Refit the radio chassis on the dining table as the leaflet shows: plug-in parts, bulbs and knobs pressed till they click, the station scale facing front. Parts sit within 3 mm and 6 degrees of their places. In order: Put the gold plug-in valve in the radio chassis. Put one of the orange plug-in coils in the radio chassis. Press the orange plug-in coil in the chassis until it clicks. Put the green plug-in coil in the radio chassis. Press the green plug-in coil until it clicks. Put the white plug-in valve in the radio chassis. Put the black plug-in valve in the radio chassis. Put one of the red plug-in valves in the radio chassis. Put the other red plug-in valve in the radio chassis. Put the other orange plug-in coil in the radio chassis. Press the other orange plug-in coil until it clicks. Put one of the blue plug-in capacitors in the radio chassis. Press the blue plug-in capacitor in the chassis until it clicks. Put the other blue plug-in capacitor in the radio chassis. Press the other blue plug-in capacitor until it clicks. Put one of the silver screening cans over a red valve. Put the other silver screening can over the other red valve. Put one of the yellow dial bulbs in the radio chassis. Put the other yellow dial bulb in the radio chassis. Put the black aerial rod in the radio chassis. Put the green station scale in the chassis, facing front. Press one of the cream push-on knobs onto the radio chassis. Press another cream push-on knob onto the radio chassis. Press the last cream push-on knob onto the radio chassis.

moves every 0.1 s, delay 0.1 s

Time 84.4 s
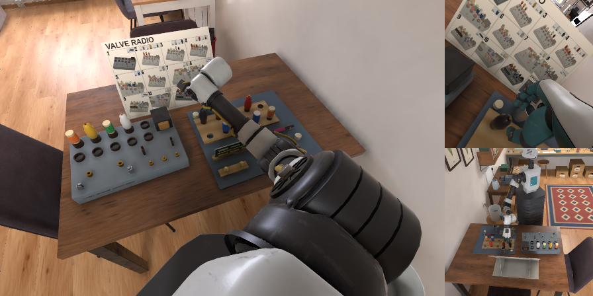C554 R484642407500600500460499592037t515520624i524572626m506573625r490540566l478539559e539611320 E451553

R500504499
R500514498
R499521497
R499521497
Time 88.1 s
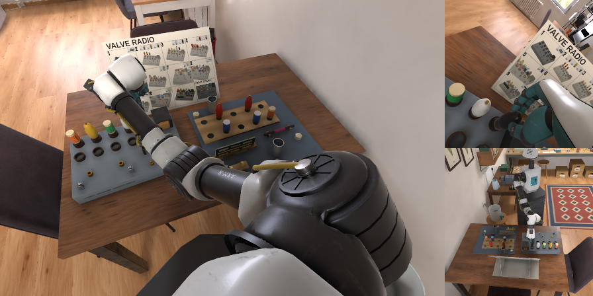C554 R428635393500600500460500592018t515528624i523560625m506562625r490542556l478541551e485606310 E451553

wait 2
R500497498
hold
R499497498503500499500
R498497499505500498500
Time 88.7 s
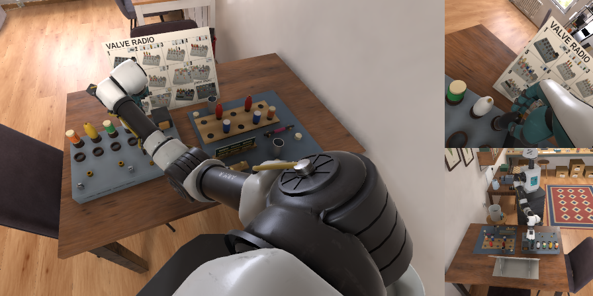C554 R428637393500600500460500592018t515528624i523560625m506562625r490542556l478541551e485607309 E451553

R498498498504500498500
R500499499
R500501499
R500502499
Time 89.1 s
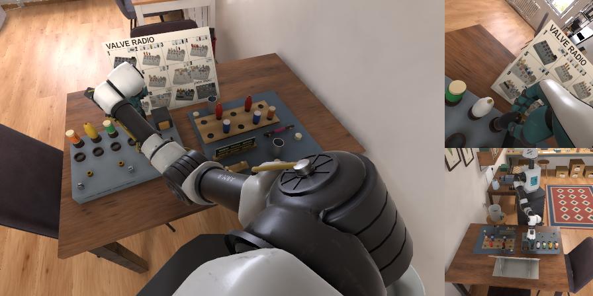C554 R427637393502600505460497592018t515528624i523560625m506562625r490542556l478541551e484608308 E451553

R500503498
R500503498
R500504498
R500504499
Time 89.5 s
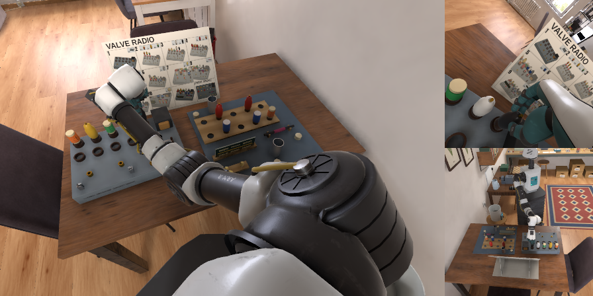C554 R427639393502600505460497592018t515528624i523560625m506562625r490542556l478541551e485608307 E451553

R501503499
hold
hold
hold
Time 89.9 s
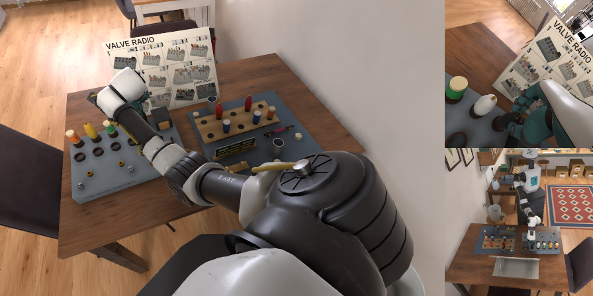C554 R427641393502600505460497592018t515528624i523560625m506562625r490542556l478541551e485608307 E451553

R500503498t503521493i498488496m500490496
R501509497t504528489i498484494m499487494
R502516496t504529489m499486494
R502523495i497484494
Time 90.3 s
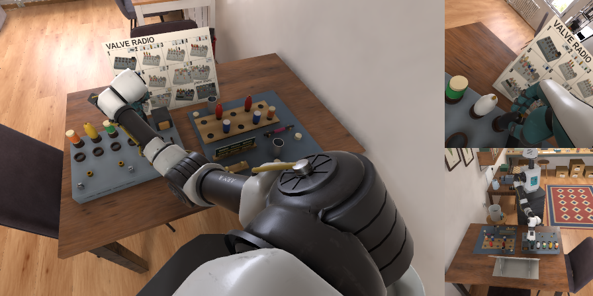C554 R427641394502600506460495592017t515529624i525559625m506562625r490542556l478541551e485609307 E451553

R503524496t503528489i496486494m500485493
hold
hold
R502522497
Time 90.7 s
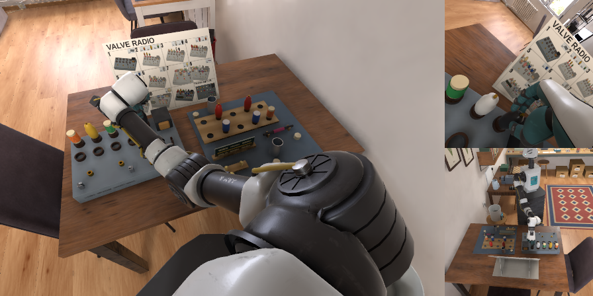C554 R427642395500600507460493592017t514529623i525559625m506563625r490542556l478541551e485609309 E451553

hold
R502517497
R501509498
R500502499
R500496499
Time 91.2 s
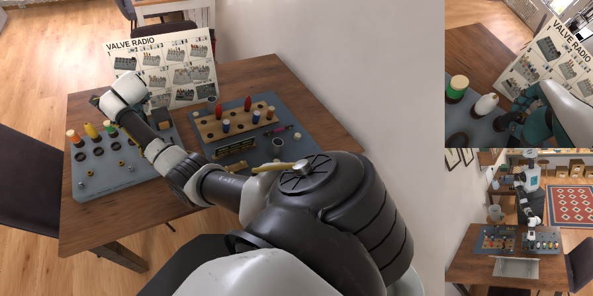C554 R427642395501600507461494592017t514529623i524559625m506563625r490542556l478541551e485609309 E451553

R500493499
hold
hold
hold
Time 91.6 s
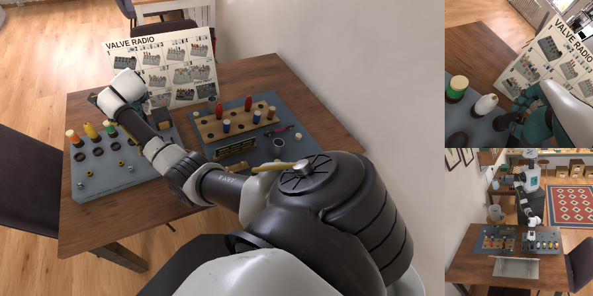C554 R427641393502600504460497592016t514529623i524559625m507562625r490542556l478541551e485608307 E451553

R500495499t502515496i498493498m499492497
R501494499t500499500i500499500m500499500
R503483500t500498500i500502500m500502500
R508475501t500496500i500504500m500505500
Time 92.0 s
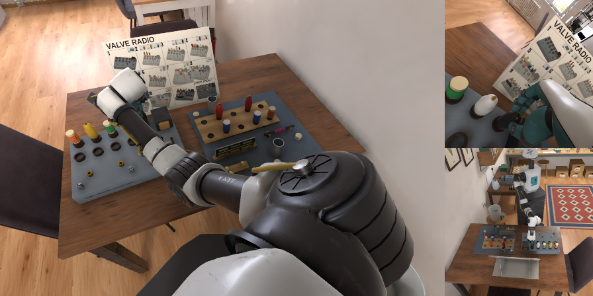C554 R427641393502600505460496592017t515528624i524559625m506562626r490542556l478541551e485608307 E451553

R518478504t500491500i500513500m500511500r500499502l500499502
R531489508t500494501r501497503l500499504
R544498513499500500500m500505500r500499506l500499503
R552502515r500499504l501499505
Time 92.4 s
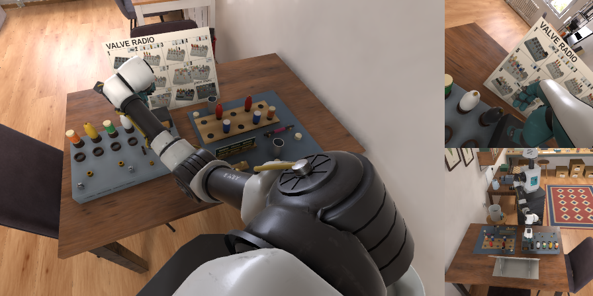C554 R436633396502600505460496592036t514521624i524571625m506573626r490540559l478540554e489609310 E451553

R555504516
R555504516499500500500r500500502l501499504
R556503516i499500500r500500502l500500502
R556503516499500501500r500500502
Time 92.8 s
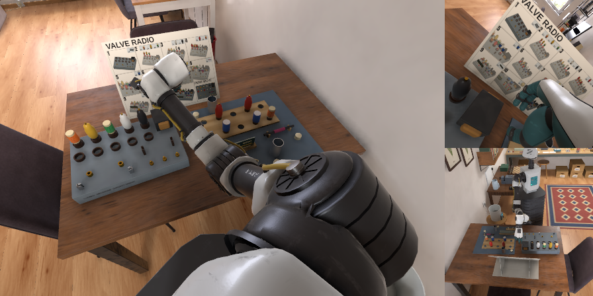C554 R458635403502600504460497592037t514521624i524573625m506573626r490540563l479539559e507613316 E451553

R556504516r500500502l500500501
R555504517499500500500r500500502
R556503517499500500500
R556503516
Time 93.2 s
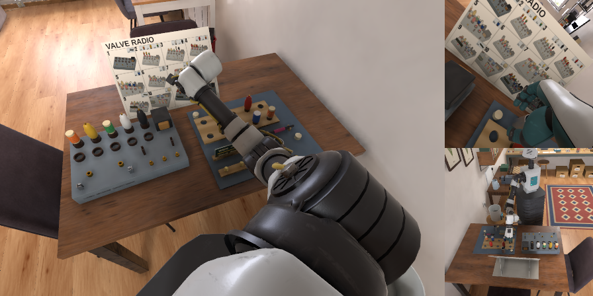C554 R477638409501600503460498592037t514521624i523573625m506573626r490540565l478539560e530611321 E451553

R556503516
R555503516499500501500
R555503516
R556503516
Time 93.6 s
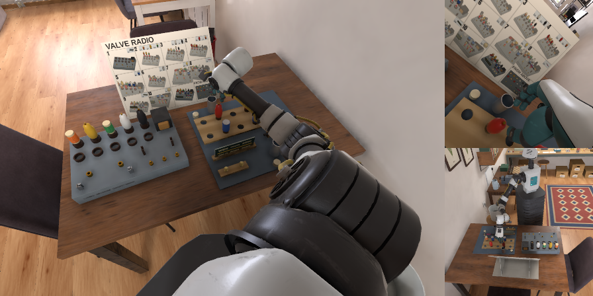C554 R502640417500600501460499592037t514521624i523573625m506573626r490540566l478539560e551602325 E451553

R555503516500500500500
R552502516
R543502513
R533501509
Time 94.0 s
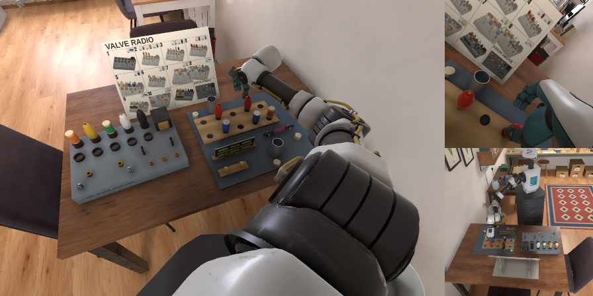C554 R523642424500600501460500592037t514521624i523573625m506573626r490540566l478539560e565590327 E451553

R519500504
R507498501500500500500
hold
R499498498
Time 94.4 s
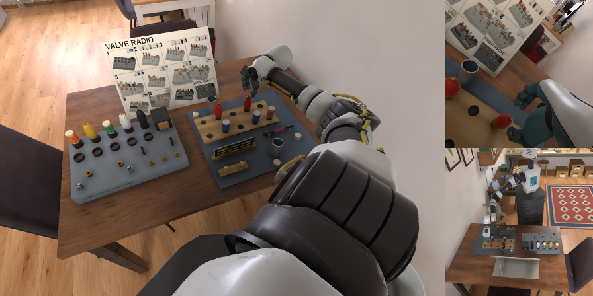C554 R530642426500600500460500592037t514521624i523573625m506573626r490540566l478539560e568586328 E451553

hold
hold
R500508499
R500519499
R499524498
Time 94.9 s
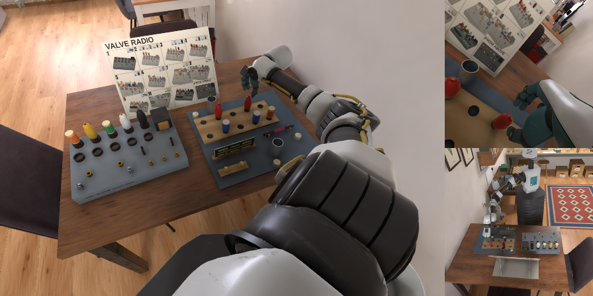C554 R530642426500600501460500592037t514521624i523573625m506573626r490540566l478539560e567587328 E451553

R499519499
R500510499
R500503498
hold
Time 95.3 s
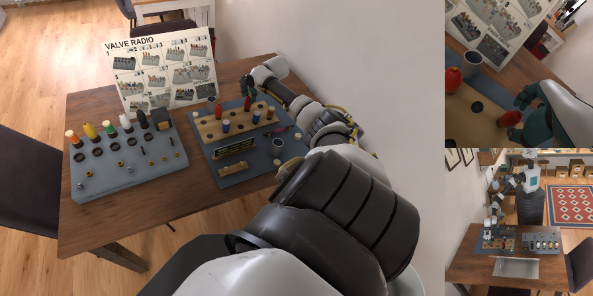C554 R530651426500600500460500592037t514521624i523573625m506573626r490540566l478539560e563593327 E451553

hold
hold
Rt501505500i500496500m500494500
hold
Rt500505500i500496500m500494500
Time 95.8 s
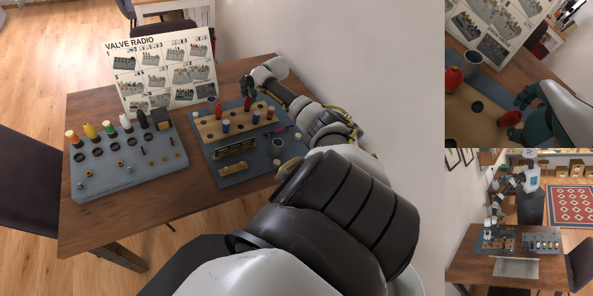C554 R530652426500600500460500592034t515522624i523572625m506571626r490540566l478539560e563593327 E451553

Rt500504500i500496500m500494500
Rt500504500i500496500m500494500
Rt500504500i500496500m500494500
Rt500499500i500496500m500500499
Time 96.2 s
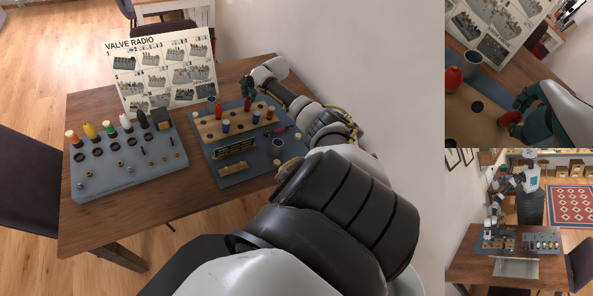C554 R530652426500600501460500592023t515527625i523566625m506564626r490540566l478539560e563593327 E451553

Ri500496500
Rt500500499i500496500
hold
Rt501509498i500498499m500497499r500500499l501500499
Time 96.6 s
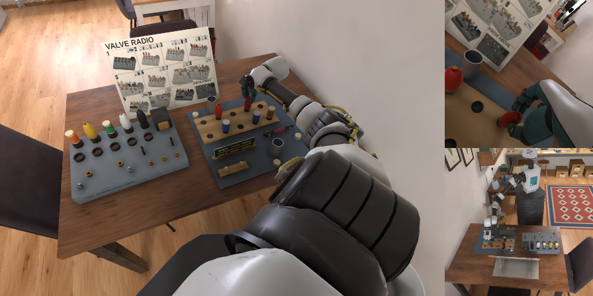C554 R530652426500600501460500592022t515526625i523562625m506564625r490540566l478539560e563593327 E451553

Rt501514497i499497498m500495498r500500497l501500497
R500493498t501510498i499497499m500496499
R500483498t500510498i499495498m500495498r500500497l501500497
R500476499t501511497i499494498m500494498r500500497l501500497
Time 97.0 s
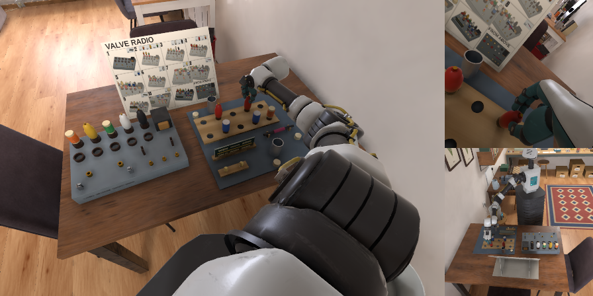C554 R530651426500600500460500592019t515529624i523562625m506564625r490540563l479539557e563592327 E451553

R500476499t501512497i499493498m500493498
R499482498r500500497l500500498
R499489498499500500500l500500498
Rr500501497l500500498
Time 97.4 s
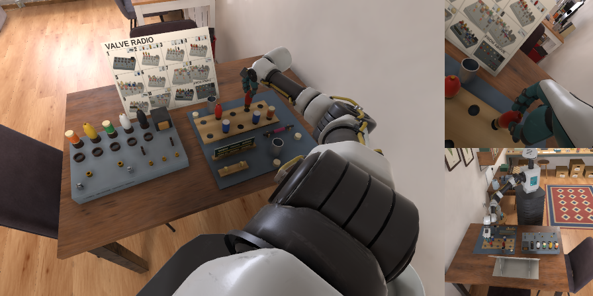C554 R530644426500600501460499592018t515529624i523562625m507563625r490540561l479539555e567587328 E451553

hold
R500499498m499493497l500501499
hold
Rr500501499l500501499
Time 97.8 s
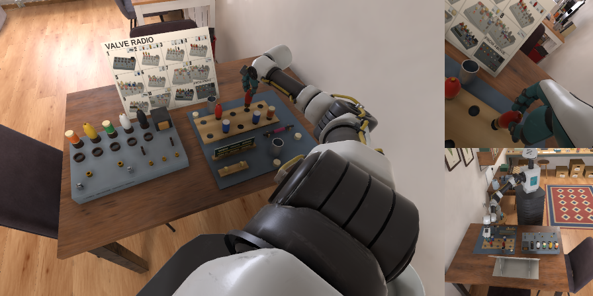C554 R530643426500600500460500592018t515529624i523561625m507563625r490540557l479540552e567587328 E451553

R500498498
hold
R500498498i499495498r499501499l500501499
hold
hold
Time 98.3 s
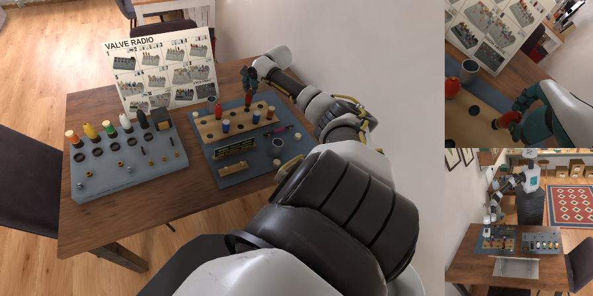C554 R530643426500600500460500592018t515529624i523561625m506563625r490542556l478541551e567587328 E451553

B502504500
B507516501
B512530501
B516539501
